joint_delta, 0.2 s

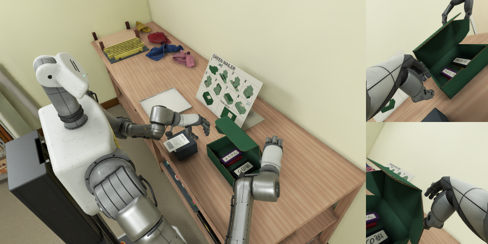R joints 12 49 -26 119 36 -22 22, 633 -207 195, 48 48 -73, 66 36 66, 66, tips 12 9 133, 25 91 135, 7 91 135, -12 92 131. L joints 16 27 -50 136 -7 -83 46, 500 74 149, 28 -10 -95, -91 29 -30, 33, tips 15 -26 134, 25 -76 135, 6 -75 135, -11 -75 131. Torso joints 797. Base. Camera 92 -659 1016, 30 67 -68, 85 -51 -13

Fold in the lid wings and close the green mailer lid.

R499500501501499500500501t500500501i500500500m500500500r500500500 L536385442424410388555490t500499500i500502500m500502500r500503500 B500500500
